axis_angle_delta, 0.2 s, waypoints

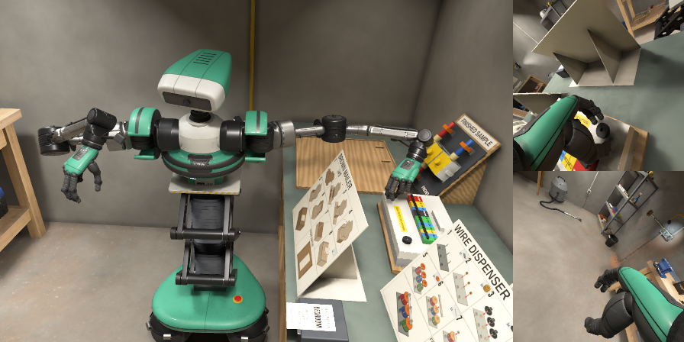R 406 -294 207, 0 1 -100, 83 -56 0, 55, tips 15 12 124, 24 82 125, 6 82 125, -10 41 66, -21 39 60. L 194 708 101, 2 0 -100, -68 73 -1, 39, tips 16 -19 124, 24 -74 125, 6 -73 125, -10 -40 61, -21 -40 55. Base. Camera 1343 206 826, -87 0 -49, -1 100 3

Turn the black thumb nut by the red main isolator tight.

right position: 0.0 0.0 0.0; thumb: 0.0 0.0 0.0; index: 0.0 0.0 0.0; middle: 0.0 0.0 0.0; ring: -0.1 0.0 -0.1; little: 0.0 0.0 0.0
left position: 0.0 0.0 0.0; rotation: 0.05 0.11 0.99 0.1; gripper: 4.0; thumb: 0.0 0.1 0.0; index: 0.0 0.0 0.0; middle: 0.0 0.0 0.0; ring: 0.0 0.0 0.3; little: 0.0 0.0 0.3
base: 0.0 0.0 0.0
